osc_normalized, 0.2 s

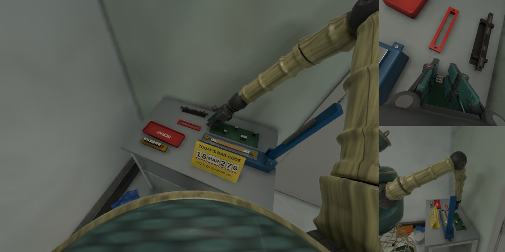R 732 -165 48, 16 47 -87, 95 -32 0, 24. Base. Head -2 49. Camera 128 -4 730, 65 -3 -76, -4 -100 0

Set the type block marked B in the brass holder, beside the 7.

[-0.005, -0.003, 0.001, 0.000, -0.012, 0.000, 0.83, 0.000, 0.000, 0.000, 0.000, 0.000]
